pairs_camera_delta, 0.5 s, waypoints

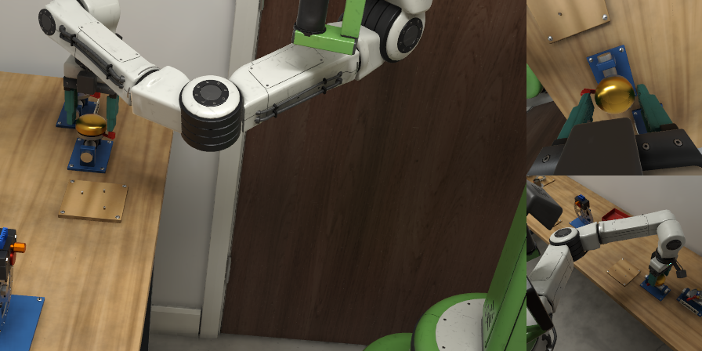R -326 -107 1638, -12 83 55, -99 -17 3, 66. Camera 936, 12 -83 -55

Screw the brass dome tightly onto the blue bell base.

position x=+0 y=-1 z=+0 rotation rx=+1.3 ry=-8.9 rz=-6.0 grip=-17
